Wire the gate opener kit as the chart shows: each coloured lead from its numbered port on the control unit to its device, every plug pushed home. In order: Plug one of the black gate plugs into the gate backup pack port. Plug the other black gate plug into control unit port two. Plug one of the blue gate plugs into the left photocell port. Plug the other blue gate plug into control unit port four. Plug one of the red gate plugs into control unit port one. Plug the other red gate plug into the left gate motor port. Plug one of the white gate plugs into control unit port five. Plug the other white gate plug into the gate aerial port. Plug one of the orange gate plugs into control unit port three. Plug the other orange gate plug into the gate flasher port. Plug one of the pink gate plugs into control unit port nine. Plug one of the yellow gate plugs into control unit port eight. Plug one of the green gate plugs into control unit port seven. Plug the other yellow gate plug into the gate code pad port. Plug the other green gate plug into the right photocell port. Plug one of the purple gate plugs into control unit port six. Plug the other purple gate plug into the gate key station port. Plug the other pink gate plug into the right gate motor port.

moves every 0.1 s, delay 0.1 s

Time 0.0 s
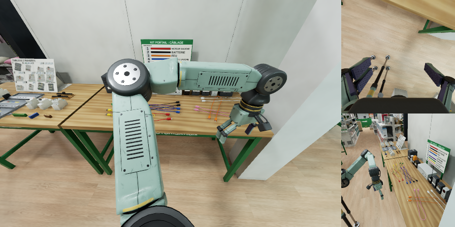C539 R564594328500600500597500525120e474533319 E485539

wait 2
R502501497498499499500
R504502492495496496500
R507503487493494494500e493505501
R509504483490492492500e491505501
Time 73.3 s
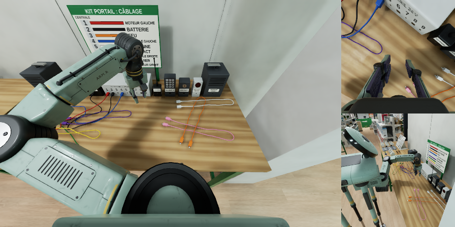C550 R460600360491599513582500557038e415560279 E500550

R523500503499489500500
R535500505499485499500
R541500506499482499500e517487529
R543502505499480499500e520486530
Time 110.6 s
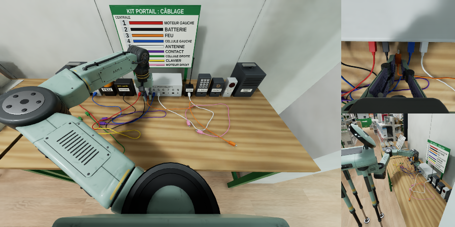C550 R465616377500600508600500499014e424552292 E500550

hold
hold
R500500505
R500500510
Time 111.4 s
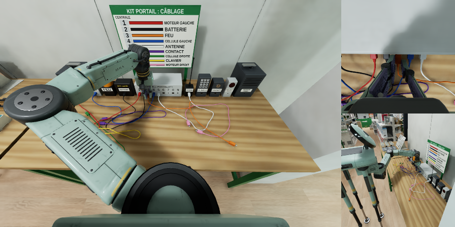C550 R465616382500600509600500499014e425554296 E500550

R500500508
R500500510
R500500510
R500501510
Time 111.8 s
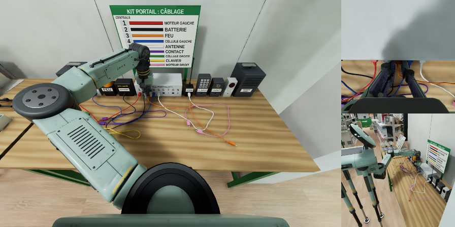C550 R465616385500600507600500499014e427554298 E500550

hold
R500501505
R500501503e500497499
R500501501e499496497
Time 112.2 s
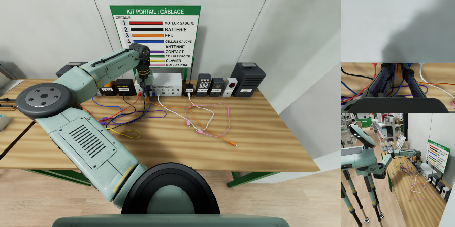C550 R465616385500600507600500499014e427554298 E500550

R500500500
R500500499
R500500499
hold
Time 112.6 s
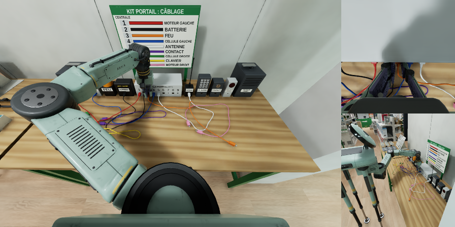C550 R465616384500600509600500499014e427553297 E500550

hold
R500500499499500500510
R500500499499500500505
hold
hold
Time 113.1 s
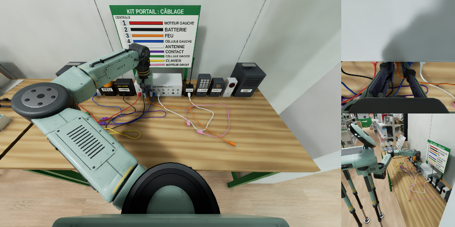C550 R465616384500600508600500499019e427554297 E500550

R500494499
R500484498
R503473495500503500500
R508465490500508500500
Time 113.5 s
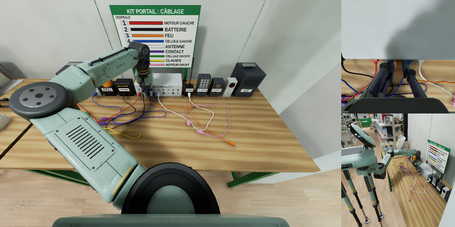C550 R466610383500600508600500497019e427551296 E500550

R519467483501514500519
R530479476501519500500
R538490472500522500500
R540497471500522499500
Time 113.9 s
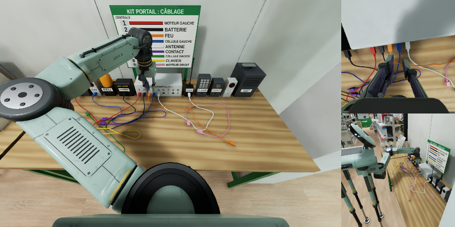C550 R475600375502600510597501476030e426548293 E500550

R540500471500522499500
R541501470499522499500e501501502
R542501471499522500500e504498505
R543500470500523499500e505501508
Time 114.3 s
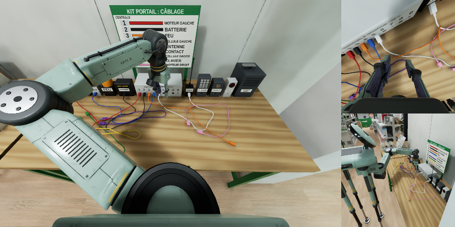C550 R493600362505600508584500446038e426548294 E500550

R541500471500522499500e505503510
R540500471500522499500e507504513
R541500471500522499500e510502515
R541501471499522499500e513501518
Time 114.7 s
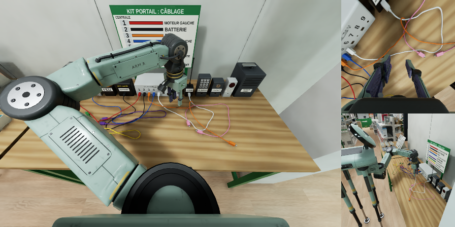C550 R512600348508599507558501419038e429549299 E500550

R542500471499522499500e515501520
R542500470500522499500e518502522
R541500471500522499500e520501523
R541500471499522499500e523500524
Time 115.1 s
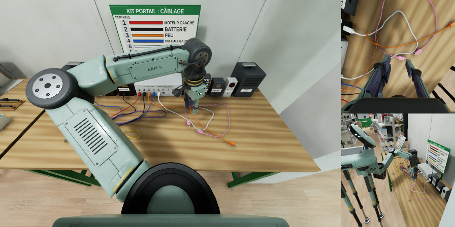C550 R530600335511599504528501404038e437549308 E500550

R540502471499522499500e526501525
R541504471500522499500e529502526
R541509472500522499500e533504527
R539516473500522499500e534507526
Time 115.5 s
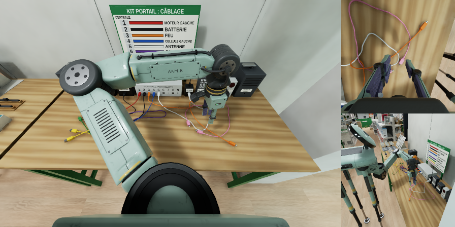C550 R546601324512599500500500400038e451549319 E500550

R535521475499522499500e533511524
R533522476499522499500e533512522
R529520480500521499500e530512519
R523515484500520499500e525512515
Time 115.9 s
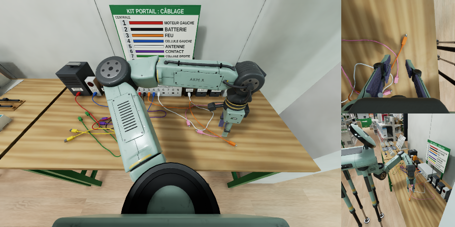C550 R561610313512599495468499405038e466553329 E500550

R515510489500516499500e517508509
R510506493499512499500
R506503496500508499500
hold
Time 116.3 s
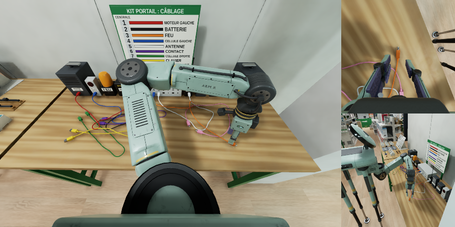C550 R567614309511599492447500415038e472556332 E500550

hold
hold
hold
hold
R500504500500500500491
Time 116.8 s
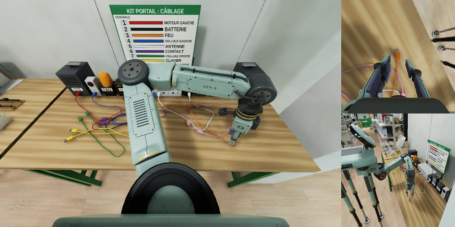C550 R567614309512599493446500416038e471556332 E500550

R500509501
R500511501
R500511500499500500492
R499513500
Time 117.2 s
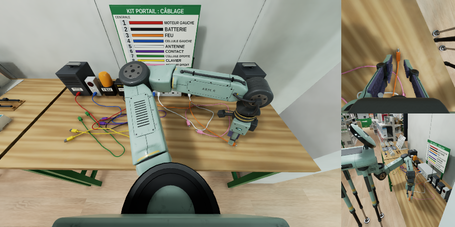C550 R567618309512599492446500416026e471559332 E500550

R499514500
R500510500
R500506500
hold
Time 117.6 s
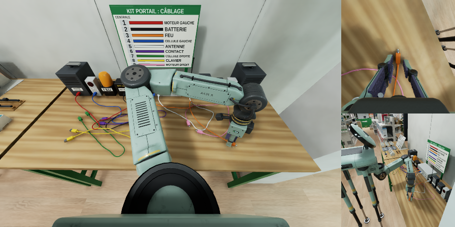C550 R567622309512599492446499416025e471561333 E500550

hold
R500500500501500500475
Re501495499
R501500500500500500500
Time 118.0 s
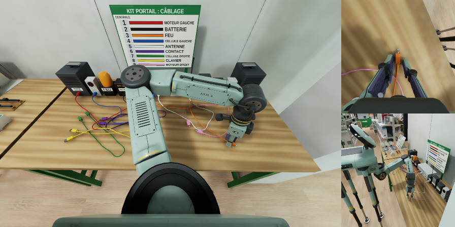C550 R567622309512599493446500416014e471561333 E500550

R500500500
hold
hold
hold
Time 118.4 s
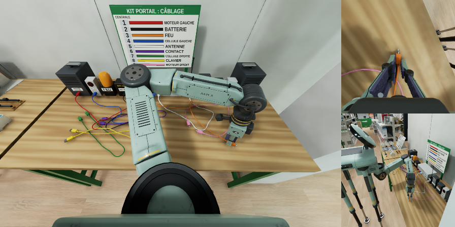C550 R567622309512599492446500416011e471560333 E500550

hold
hold
hold
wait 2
R500491500
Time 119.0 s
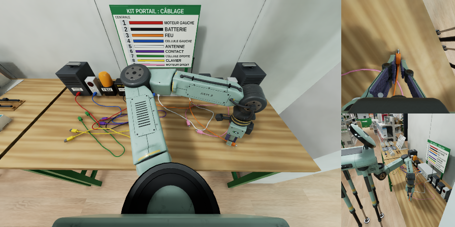C550 R567622309512599492446500416011e471560333 E500550

R499481500500499500500
R493471503500496500500
R484466506500492500500e481484489
R473465510500487500500e469482482
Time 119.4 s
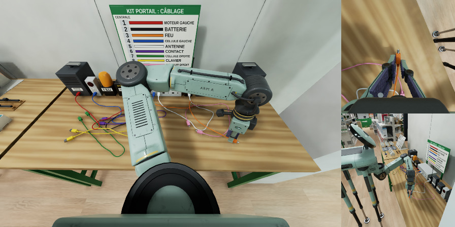C550 R562610311513599494454500411011e467556330 E500550

R464469513500484500500e460487477
R456476515499483501500e454493473
R453484516499484501500e454499471
R452491518500483501500e454504468
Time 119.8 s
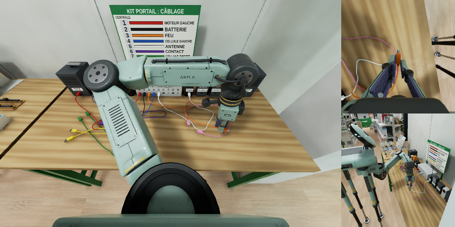C550 R546601317514599496474500403011e448553319 E500550

R450497518500483501500e456507465
R449500518499483501500e458509463
R451500518500483500500e463509462
R451500518500483501500e467509462
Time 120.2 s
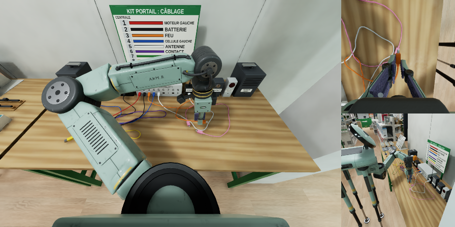C550 R522600325515599500503500400011e430556303 E500550

R449501518500483501500e471509461
R450501518500484501500e475509463
R450500519500483501500e479506464
R451500518500483501500e483506467
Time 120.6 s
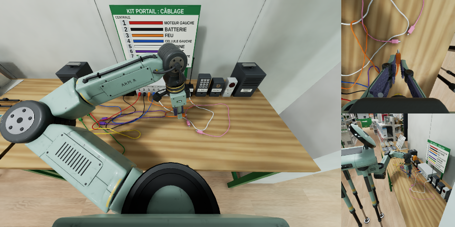C550 R504600332514599503524499403011e419560287 E500550

R450500519500483501500e485505468
R450500518500484500500e488506471
R451500518501483501500e491503474
R451500518501483501500e493502477
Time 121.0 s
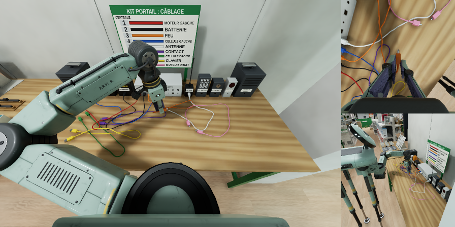C550 R482600340513599506547499412011e413563274 E500550

R451500518500483501500e495500481
R450500518500483501500e496501484
R450500518500483501500e497500487
R451500518500484501500e498499490
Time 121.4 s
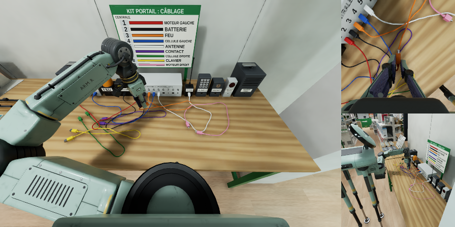C550 R461600348511599509568499427011e411564267 E500550

R451500518500483501500e499497493
R452500518501483501500e499499495
R451500518501483501500e500499499
R451500518500483501500e501498502
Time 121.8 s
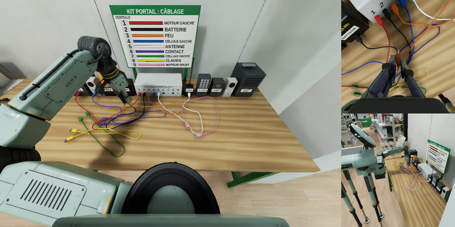C550 R439600356508599511584499446011e411564265 E500550

R451501518500484501500e502496506
R452503518501484501500e501500507
R452508518501483501500e501503509
R455515518501483501500e502503511
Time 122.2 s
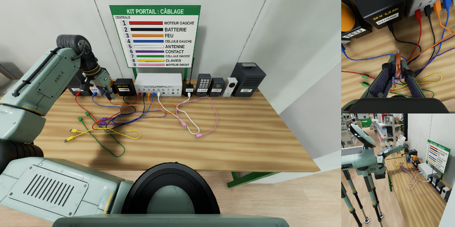C550 R418602364505599513595499468011e411564268 E500550

R457522518500483501500
R464525518501485501500
R472526520501486501500
R484522520501488501500
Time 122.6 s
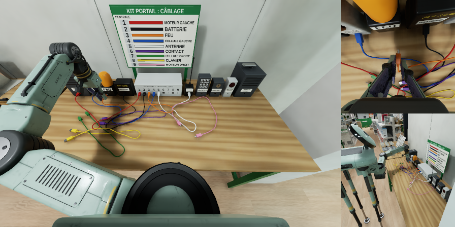C550 R402611371502599513600499491011e413568275 E500550

R494516519500492501500
R500510514500496501500
R501506508
R500503504
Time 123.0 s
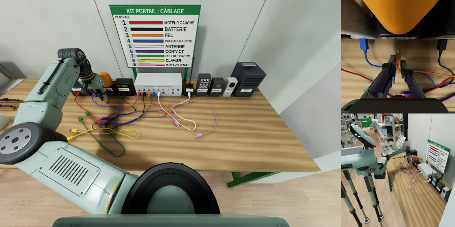C550 R400616377500599513600500499011e414570281 E500550

hold
hold
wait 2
R501500505
R502500509
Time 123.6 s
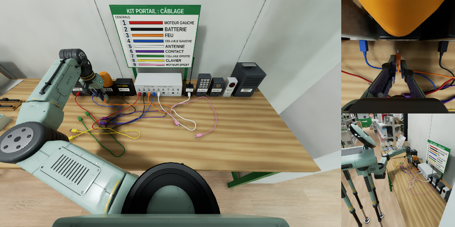C550 R400616378500599514600500499011e415570282 E500550

R502500511e505495510
R500500510e505495509
R500499508e504498507
R500500507e503500506
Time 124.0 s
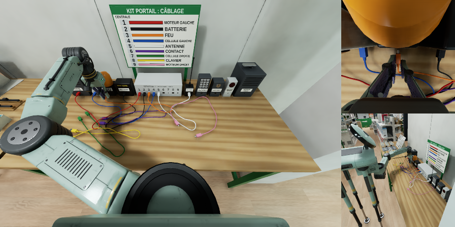C550 R401616382501599513600500499011e417568286 E500550

R500499505e502499504
R501500504e501502502
Re501501501
hold
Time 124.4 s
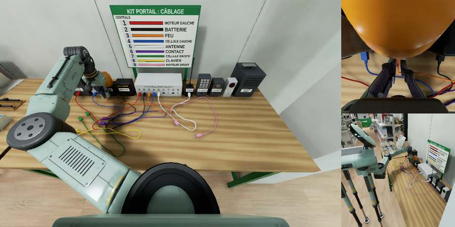C550 R401616383500599513600500499011e417569288 E500550

hold
hold
R501500505
R501501508
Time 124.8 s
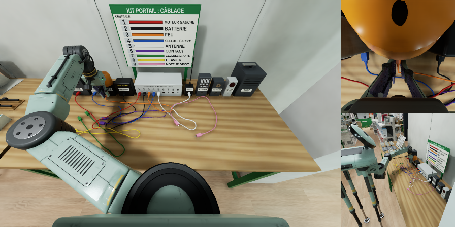C550 R401616383500599513600500499011e418568288 E500550

R501501510
R501501509
hold
R501501504
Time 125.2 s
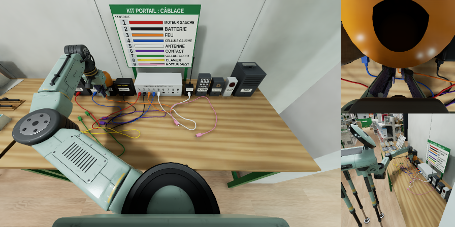C550 R401616385500599512600500499011e419568290 E500550

R501501502
R501501500
R501501499
R501500498
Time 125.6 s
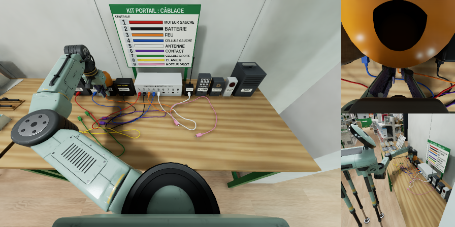C550 R401616385500599514600500499011e418568289 E500550

hold
R501500498500501500500
hold
hold
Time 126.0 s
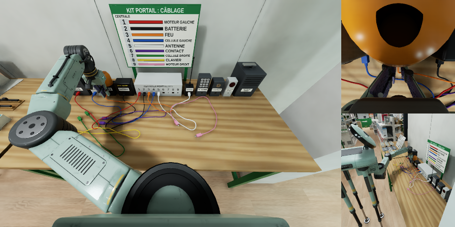C550 R401616385500599514600501499011e418568288 E500550

R501500498499500499510
R501500498499500499508
hold
hold
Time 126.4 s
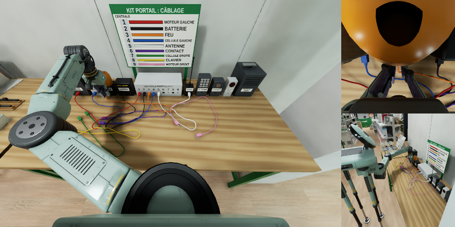C550 R401616384500599514600500499019e418568288 E500550

R500499500
R500490499
R501478497500501500500
R506466494500508501500
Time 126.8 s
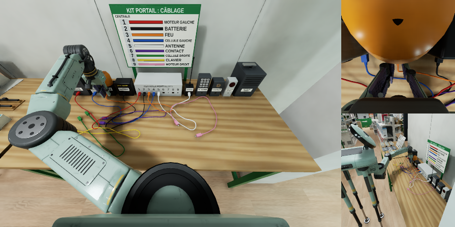C550 R401611384500599514600500498019e418567288 E500550

R513462491500515500519e500480493
R526472486499522500500
R537485482499527500500
R545494481499530500500
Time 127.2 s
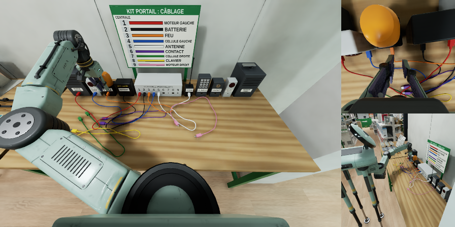C550 R412600378504599513595501468030e417562283 E500550

R545498481499529500500e494503486
R545501481499529499500e495503489
R547501481499530499500e497502493
R546501482499529499500e498504496
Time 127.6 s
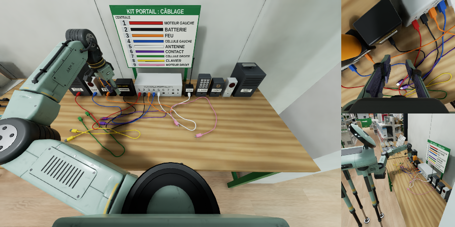C550 R429600371507599510576501435038e414563278 E500550

R546500481499529500500e499505500
R547500481499530500500e500504502
R546501481499530500500e502495503
R547501481499530500500e503488502
